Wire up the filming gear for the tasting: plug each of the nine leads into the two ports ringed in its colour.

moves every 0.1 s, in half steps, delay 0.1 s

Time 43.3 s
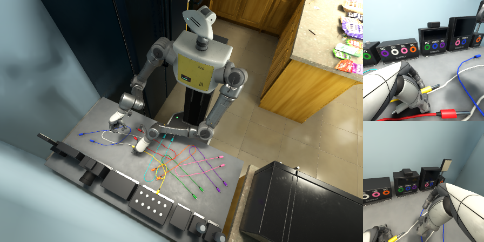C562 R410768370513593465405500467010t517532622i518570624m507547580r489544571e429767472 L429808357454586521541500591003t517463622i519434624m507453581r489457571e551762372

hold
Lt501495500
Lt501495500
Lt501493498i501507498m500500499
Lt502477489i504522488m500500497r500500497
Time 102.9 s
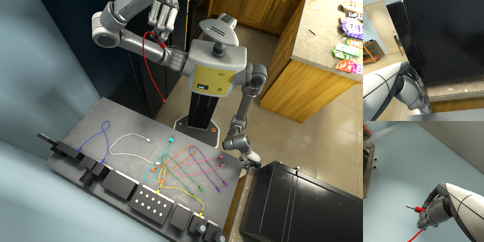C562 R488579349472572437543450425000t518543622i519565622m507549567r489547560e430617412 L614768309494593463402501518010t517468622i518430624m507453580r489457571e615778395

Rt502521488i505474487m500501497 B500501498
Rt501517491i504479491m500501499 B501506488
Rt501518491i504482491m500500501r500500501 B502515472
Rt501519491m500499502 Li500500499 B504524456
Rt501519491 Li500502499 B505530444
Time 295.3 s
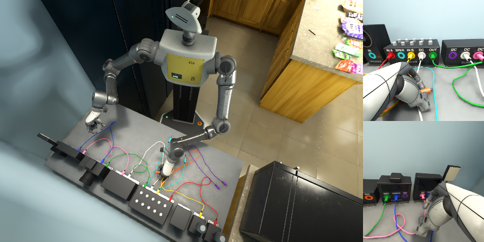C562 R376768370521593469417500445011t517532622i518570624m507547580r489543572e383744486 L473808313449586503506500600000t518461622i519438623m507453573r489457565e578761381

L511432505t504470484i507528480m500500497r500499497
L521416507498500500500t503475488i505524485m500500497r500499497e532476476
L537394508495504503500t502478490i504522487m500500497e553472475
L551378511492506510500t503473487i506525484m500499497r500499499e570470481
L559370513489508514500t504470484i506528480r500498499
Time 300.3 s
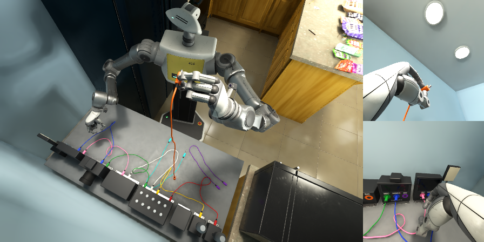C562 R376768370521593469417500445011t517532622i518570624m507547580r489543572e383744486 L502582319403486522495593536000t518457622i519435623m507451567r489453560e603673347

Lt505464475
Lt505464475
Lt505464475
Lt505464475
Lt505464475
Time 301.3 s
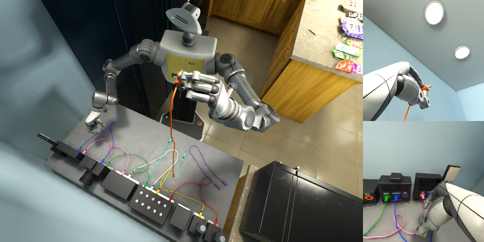C562 R376768370521593469417500445011t517532622i518570624m507547580r489543572e383744486 L502582319403486522495593536000t518457622i519435623m507451567r489453560e603673347

Lt505464475
Lt505464475
Lt505464475
Lt505464475
Lt505464475
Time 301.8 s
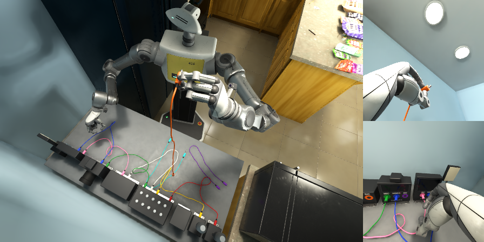C562 R376768370521593469417500445011t517532622i518570624m507547580r489543572e383744486 L502582319403486522495593536000t518457622i519435623m507451567r489453560e603673347

Lt505464475
Lt505464475
Lt505464475
Lt505464475
Lt505464475
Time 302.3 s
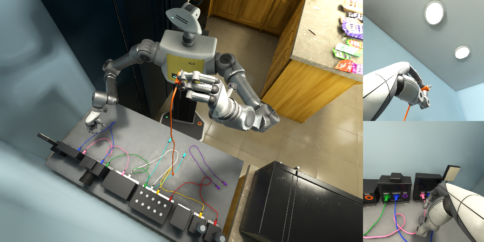C562 R376768370521593469417500445011t517532622i518570624m507547580r489543572e383744486 L502582319403486522495593536000t518457622i519435623m507451567r489453560e603673347

Lt505464475
Lt505464475
Lt505464475
Lt505464475
Lt505464475
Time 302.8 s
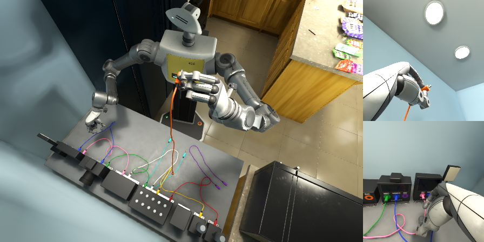C562 R376768370521593469417500445011t517532622i518570624m507547580r489543572e383744486 L502582319403486522495593536000t518457622i519435623m507451567r489453560e603673347

Lt505464475
Lt505464475
Lt505464475
Lt505464475
Lt505464475
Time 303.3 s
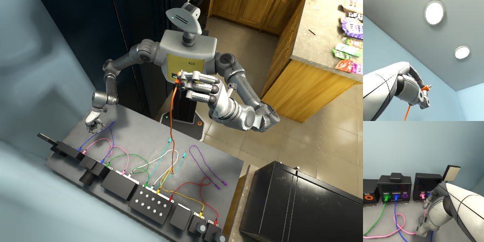C562 R376768370521593469417500445011t517532622i518570624m507547580r489543572e383744486 L502582319403486522495593536000t518457622i519435623m507451567r489453560e603673347

Lt505464475
Lt505464475
Lt505464475
Lt505464475
Lt505464475
Lt505464475
Lt505464475
Lt505464475
L513514505t505464475
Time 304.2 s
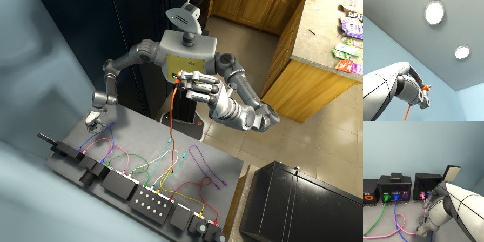C562 R376768370521593469417500445011t517532622i518570624m507547580r489543572e383744486 L502582319403486522495593536000t518457622i519435623m507451567r489453560e603673347

L533542509500498498500t505464475
L552572514503496495500t505464475
L567592519508494490500t505464475
L573602522514492485500t505464475
L573604522519488480500t505464475
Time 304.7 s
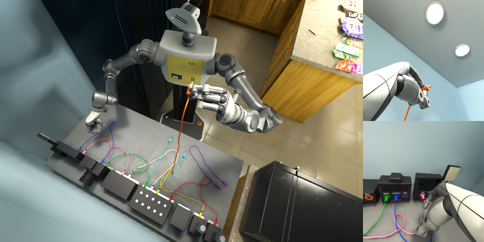C562 R376768369521593469417500444011t517532622i518570624m507547580r489543572e383744486 L511596320402490518498592539000t518457622i519435623m507452567r489453560e615685352

L563608522523486472500t505464475
L546614523525484469500t505464475
L521616517528482465500t505464475
L486616507531480462500t505464475
L451610501533478460500t505464475e510482508
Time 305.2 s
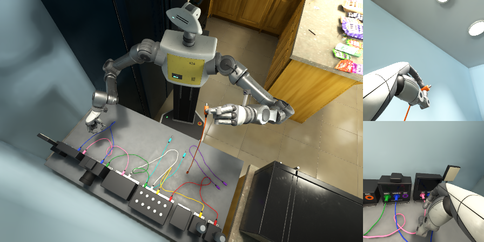C562 R377767370521593469417500445011t517532622i518570624m507547580r489543572e383744486 L525631324401516502514577562000t518457622i519435623m507451567r489453560e642695372

L421596495536478459500t505464475e472466469
L405580495536478457500t505464475
L393572501536476457500t505464475
L392568509534476456500t505464475
L394570515534476458500t505464475
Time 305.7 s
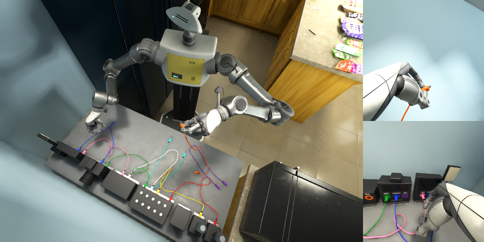C562 R376768369521593469417500445011t517532622i518570624m507547580r489543572e384743486 L502658323415553494521544587000t518457622i519435623m507451567r489453560e624685357

L399576521531480460500t505464475
L406582524527488461500t505464475
L416590528522500464500t505464475e396474462
L426598531518516467500t505464475e420496474
L438602531514534472500t505464475e442520483
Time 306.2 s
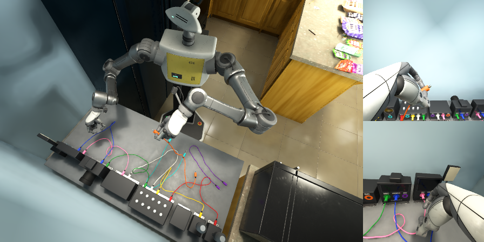C562 R376768370521593469417500445011t517532622i518570624m507547580r489543572e383744486 L477683329440580503522513597000t518457622i519435623m507451567r489453560e595678345

L447606533511550480500t505464475e461538489
Re498496498 L459610538507564487500t505464475e480550496
L467606540503572495500t505464475e490554500
L473598539502574500500t505464475
L475598538502576502500t505464475
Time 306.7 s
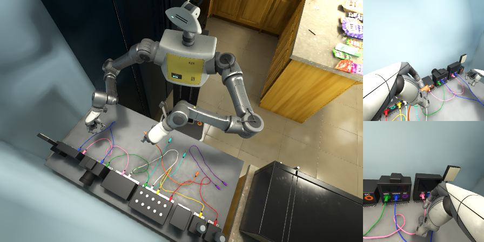C562 R376768369521593469417500445011t517532622i518570624m507547580r489543572e383743487 L465710339463587532565500576000t518457622i519435623m507451567r489453560e589687343

L474592533499576504500t505464475
L474592527500574502500t505464475
L472592524500574502500t505464475
L472592523500574502500t505464475
L474596523500576502500t505464475
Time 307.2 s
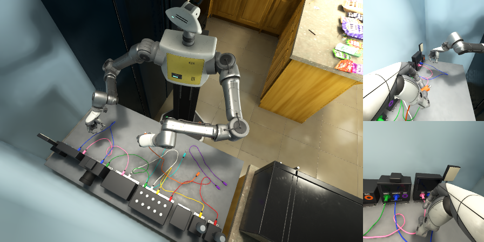C562 R376768370521593469417500445011t517532622i518570624m507547580r489543572e383743487 L459737348493587549599500514000t518457622i519435623m507451567r489453560e574699343

L480604524498576502500t505464475
L488608526498574502500t505464475
L500616529498574500500t505464475
L511620531498568500500t505464475
L523620536496558499500t505464475e397528557
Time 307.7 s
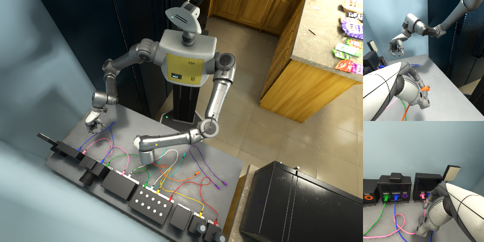C562 R376768370521593469417500445011t517532622i518570624m507547580r489543572e383743487 L456767355526586543584501446000t518457622i519435623m507451567r489453560e541713353

L533612538496546499500t505464475e424514545
L539592535496532501500t505464475e464516525
L542572532496520501500t505464475e498524510
L539556525498510500500t505464475
L530544521t505464475
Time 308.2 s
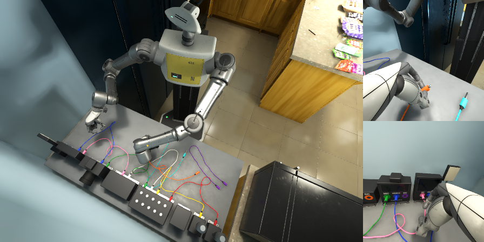C562 R376768370521593469417500445011t517532622i518570624m507547580r489543572e383743486 L464796364540587529558500418000t518457622i519435623m507451567r489453560e528720362

L519536515t505466477i509538472
R502498502 L512530509t504470481i507535477m500499499
L507524506t503475485i506531482m500499498r499499498
L503516505t502479489i505526486
L503506503t502484492i504522490r500500499
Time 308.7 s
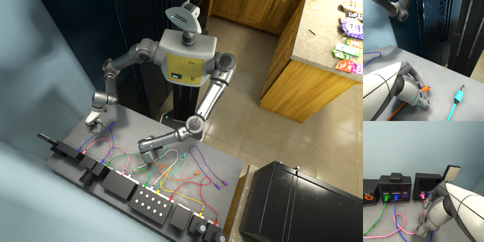C562 R376768370521593469417500445011t517532622i518570624m507547580r489543572e383743487 L469806367541587528556500417000t518458622i519436623m507451566r489453559e530726364

L504500501t502482491m500500501r500500501
Lt503479489i505521488
Lt503475487i505525485m500501502
Lt504471484i506528482
Lt504470483i506528481r500501501
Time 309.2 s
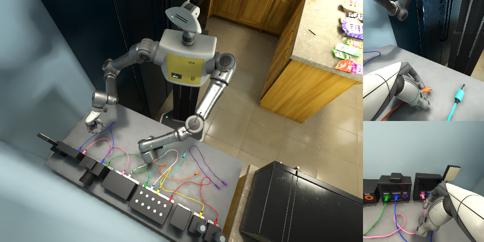C562 R376768370521593469417500445011t517532622i518570624m507547580r489543572e383743486 L469807367541587528556500417000t518459622i519437623m507451566r489453559e530727365

Lt502486494i503514493
Lt500501500i499500500m500499499r500500499
L502500500500500498500i499499500r500499499
Lt500501500
Lt500501500i500499500
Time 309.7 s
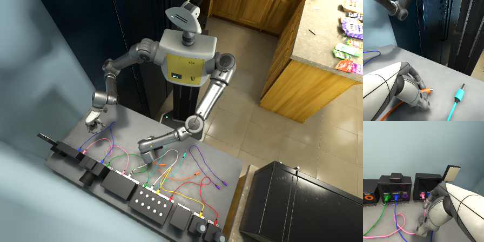C562 R376768370521593469417500445011t517532622i518570624m507547580r489543572e383743486 L469807367541586528556500417001t518461623i519436624m507451567r489453559e529727365

Lt500502500i500498500m500500501r500500501
Lt499507500i499494500m500501503r500501502
L503496503t499507500i499493500m500501506r500503506
L508472502500498502500t499505500i499496500m500501506r501503507
L517438498500494502500i499500500m500500506r501503507e557470455
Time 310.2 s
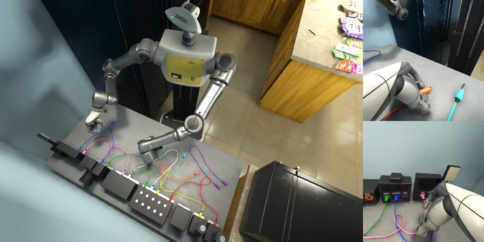C562 R376768370521593469417500445011t517532622i518570624m507547580r489543572e383743486 L469807367542586528556500417009t517466622i518431624m507451569r489454561e528727365

L541424489497482503500i500501500m500500506r500501506e600462436
L570430481500466502500i500501500m500501506e641466437
L596442472500450502500m500500502r500500503e673472450
L612452468500440502500m500500502e695474472
L618460465499434504500m500500502e696472493
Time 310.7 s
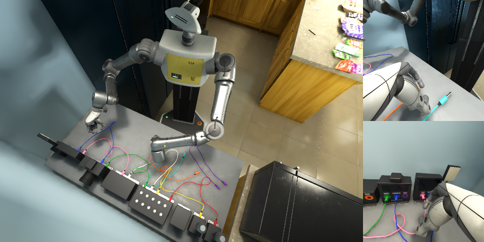C562 R376768369521593469417500444011t517532622i518570624m507547580r489543572e383743487 L485789361530588536578499437011t517468623i518430624m507452578r489457571e572716348

L618468467500432502500m500500502e686466513
L615474470500432502500m500501502e673466532
L611478469500432502500e658462545
L609482471498432500500
L607484471498432500500
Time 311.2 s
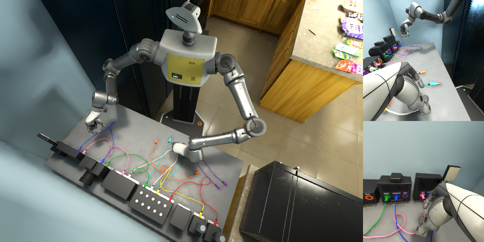C562 R376768370521593469417500444011t517532622i518570624m507547580r489543572e383743487 L514782352501589545600500497011t517468623i518430624m507453580r489457571e619705357

L605484472498432500500
L604486474496432499500
L604486474496432499500
L602484476498434500500
L602484476498434500500
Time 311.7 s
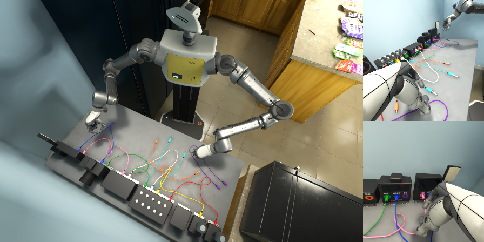C562 R377768370521593469417500444011t517532622i518570624m507547580r489543572e383743487 L541778343476591534582500558011t517468623i518430624m507453581r489457571e648695379

L606484474497432497500
L608484473497432497500
L613482470498432498500
L614480468499434496500
L614480466499438496500
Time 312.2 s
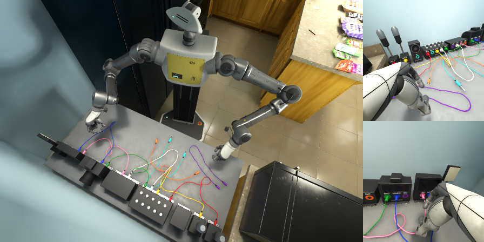C562 R377768370521593469417500444011t517532622i518570624m507547580r489543572e383743486 L570772334462592513532500595011t517468623i518430624m507453581r489457571e663695406

L605480470499446496500
L592482473498456498500
L562490481498472498500
hold
L504500499
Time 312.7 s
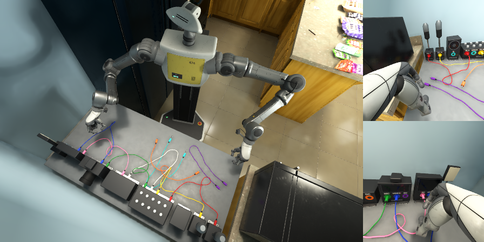C562 R377768370521593469417500445011t517532622i518570624m507547580r489543572e383743486 L592768326462592498495500600011t517468623i518430624m507453581r489457571e666690414

hold
hold
hold
hold
L500500502
hold
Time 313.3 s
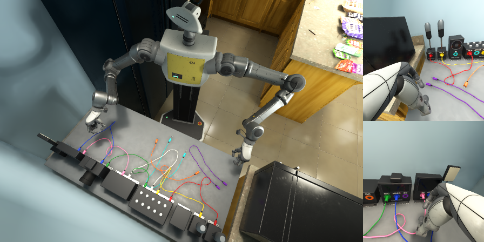C562 R377768370521593469417500445011t517532622i518570624m507547580r489543572e383743486 L592768326462593497494500600011t517468623i518430624m507453581r489457571e666691414

L500500502
hold
hold
R533504489498492500500
R569510474498486500500
R590514463498480500500
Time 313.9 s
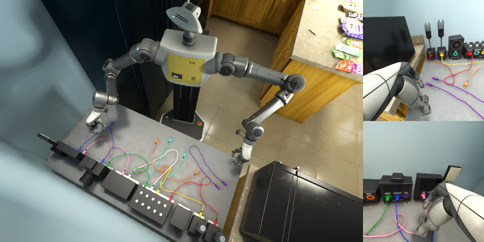C562 R382769368522593469419500441011t517532622i518570624m507547580r489543572e384746483 L592768326463593497494500600011t517468623i518430624m507453581r489457571e666691414

R601516459498476500500
R606516458498472498500e513522450
R606516458498470498500e512520447
R604516458497468497500e515520444
R606516458497468495500e517520442
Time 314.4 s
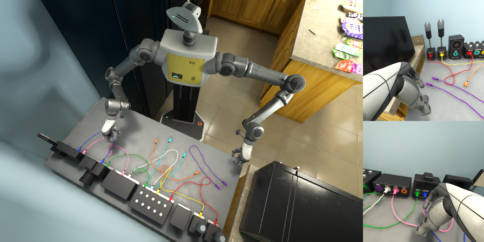C562 R410773355529592475436499423011t517532622i518570624m507547580r489543572e389753469 L592769326462593497494500600011t517468623i518430624m507453581r489457571e666691414

R606514458497466495500
R606512458499464496500
R606512456499464496500
R604512456499464496500
R604512456497464495500
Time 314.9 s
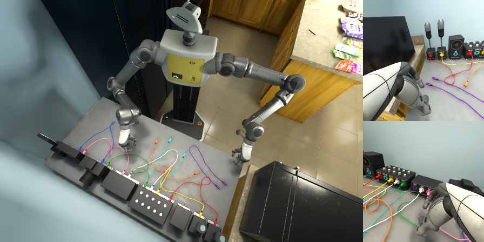C562 R440778343539591485464500407011t517532622i518570624m507547580r489543572e394757451 L592769326462593497494500600011t517468623i518430624m507453581r489457571e666691414

R606512456497464495500
R606512458499462496500
R606512458499462496500
R606510456499464494500
R605510454501466494500
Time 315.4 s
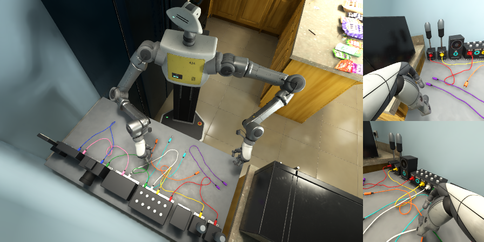C562 R466781332544590498495500400011t517532622i518570624m507547580r489543572e401757433 L592769326462593497494500600011t517468623i518430624m507453581r489457571e666691414

R604514456501466496500
R606516456499466496500
R606518456499468496500
R604520456499470496500
R604524458499472496500
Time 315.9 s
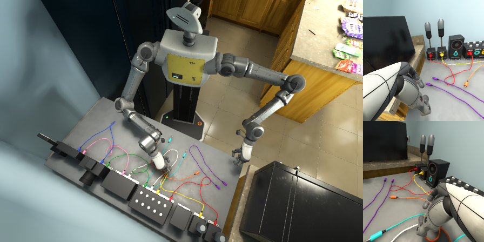C562 R499787318545588515530500405011t517532622i518570624m507547580r489543572e419751405 L592769326462593497494500600011t517468623i518430624m507453581r489457571e666691414

R602524457501472496500
R593522461500476498500
R579518466498482498500
R565516474498488498500
R548510480498492498500
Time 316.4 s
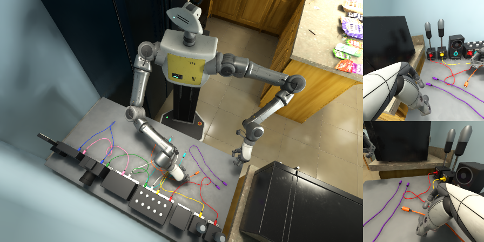C562 R524793307542587526552500414011t517532622i518570624m507547580r489543572e442743388 L593769326462593497494500600011t517468623i518430624m507453581r489457571e666691414

R525504491
R506500499500500500500
R498498502500500500500
hold
hold
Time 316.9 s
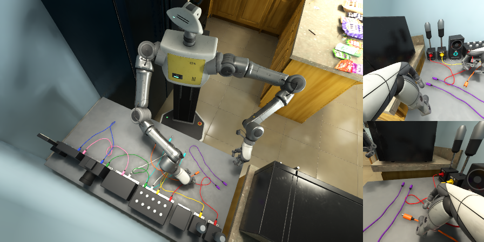C562 R529795305542587527554500416011t517532622i518570624m507547580r489543572e446742387 L592768326462593497494500600011t517468623i518430624m507453581r489457571e666691414

hold
hold
hold
R494496501
hold
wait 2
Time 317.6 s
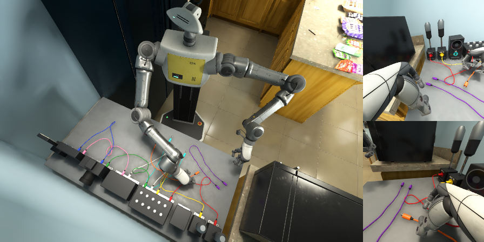C562 R528795305542587527554500416011t517532622i518570624m507547580r489543572e446742387 L592769326462593497494500600011t517468623i518430624m507453581r489457571e666691414

R521516517
R541534530500502500500e526516510
R541536530e528516512
R533530526500502500500e528516512
R521530517e524510512
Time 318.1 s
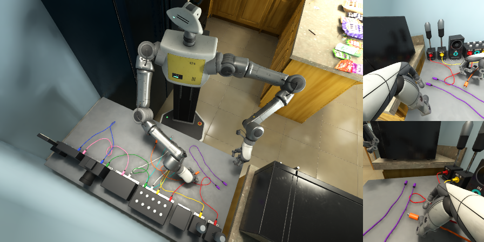C562 R536801310542587527553500415011t517532622i518570624m507547580r489543572e451746389 L593769326462593497494500600011t517468623i518430624m507453581r489457571e666691414

R510526510
R501522504
R499518504
R499508504
hold
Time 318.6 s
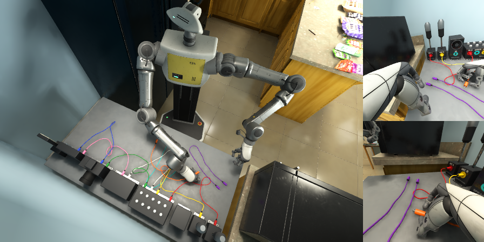C562 R538808311542587527553500415011t517532622i518570624m507547580r489543572e454747390 L592769326462593497494500600011t517468623i518430624m507453581r489457571e666691414

hold
R499498504500502498500t500503500i500497500
Rt501504500i501495500
R498498502500500498500
Rt501504500i501495500
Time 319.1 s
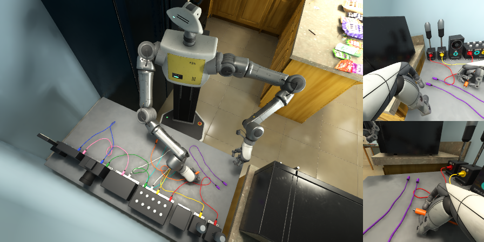C562 R539808311543586527552500415006t517534622i518567624m507547580r489543572e454747391 L592769326462593497494500600011t517468623i518430624m507453581r489457571e666691414

Rt500504500i500495500
Ri500495500
Rt500507498i501493497r500500499
Rt503523490i505477486m500500497r500500497
Rt505537479i508466473
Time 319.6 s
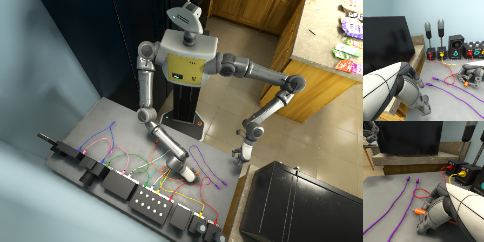C562 R538808311543586527552500415001t518538622i519563624m507547580r489544571e454747390 L592769326462593497494500600011t517468623i518430624m507453581r489457571e666691414

Rt505538478i508466472m500500496r500500497
Rt504533482i507470477m500500497r500500497
Rt503527486i506473482m500500497r500500497
R499494504t502522490i504477487m500500497r500500497
R499476504498500502500t502518493i504481490m500500497r500501497
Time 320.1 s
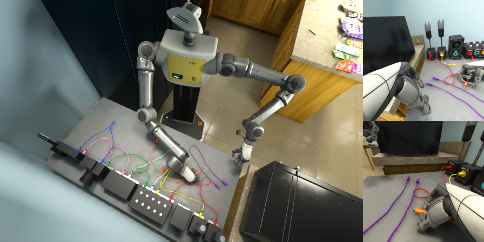C562 R538808311543586527552500415000t518540621i519562623m507547574r489544566e454747390 L592769326462593497494500600011t517468623i518430624m507453581r489457571e666691414

R493456505t502518493m500500497r500501497
R475442511500506502500t502518492m500500497r500501497
R451436516502512500500t502523489i505477486m500500497r500501497
R421446523502520500500t503527487i506474483m500500497
R395460530502526500500t504530484i507471479m500501498r500501498
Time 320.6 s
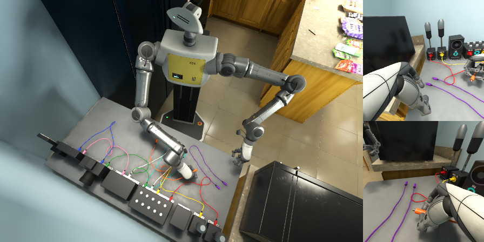C562 R528794314544587522544501410000t518539622i519562623m507547569r489545561e439750395 L592769326462593497494500600011t517468623i518430624m507453581r489457571e666691414

R384468534504530499500t505534481i508468476r500501499
R382474535504532499500t505537478i509466472m500501499
R382476535504534501500t505538476i509465470
R382478535506536501500t505537476i509464470
R382480535506538501500t505536477
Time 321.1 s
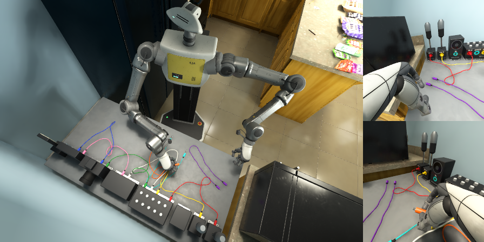C562 R500787322549587511517503402000t518542621i519564623m507548568r489546560e421756411 L592769326462593497494500600011t517468623i518430624m507453581r489457571e666691414

R382484535504540501500t504535478e443512571
R382488535504540499500t504535478
R380492535504540499500t504535477
R380498535506542499500t504535477
R379502537506544499500t504535477
